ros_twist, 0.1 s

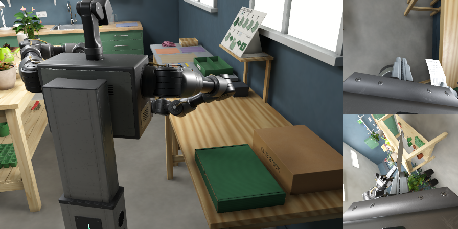R 488 22 1007, 43 89 -18, -34 -3 -94, 0. L 550 213 1024, 32 -18 -93, 2 -98 20, 3. Base. Camera -1019 -503 1658, 89 19 -41, 20 -98 -2

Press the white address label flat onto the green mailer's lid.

right_twist: {linear: {x: 0.000, y: 0.000, z: 0.000}, angular: {x: 0.00, y: 0.00, z: 0.00}}
right_gripper: {position: 0.000}
left_twist: {linear: {x: 0.000, y: 0.000, z: 0.000}, angular: {x: 0.00, y: 0.00, z: 0.00}}
left_gripper: {position: 0.007}
cmd_vel: {linear: {x: -0.001, y: 0.000}, angular: {z: -0.06}}
